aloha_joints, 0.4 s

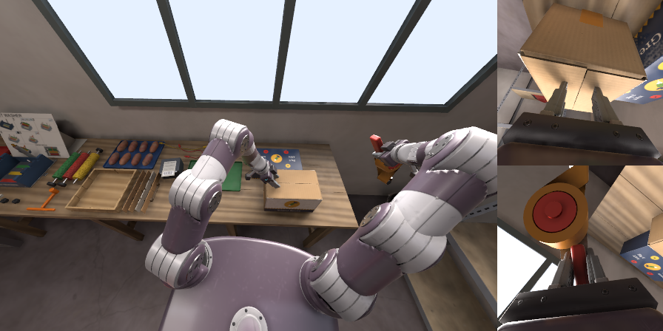R joints 38 35 1 97 -107 -22 31, 558 -480 377, 69 -9 -72, -51 65 -57, 26. L joints -18 49 16 90 -103 -33 45, 480 -69 182, 7 -57 -82, 99 12 0, 47. Torso joints 837. Base. Head 8 53. Camera 16 8 905, 60 8 -80, 14 -99 0
[-0.309, 0.861, 0.284, 1.566, -1.800, -0.569, 0.778, 0.50, 0.666, 0.616, 0.014, 1.691, -1.874, -0.379, 0.535, 0.28, 0.837, 0.000, 0.000, 0.000, 0.138, 0.919]

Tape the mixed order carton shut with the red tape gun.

[-0.311, 0.866, 0.289, 1.562, -1.792, -0.564, 0.770, 0.50, 0.750, 0.692, -0.005, 1.666, -1.851, -0.586, 0.870, 0.00, 0.837, 0.000, 0.000, 0.000, 0.138, 0.919]
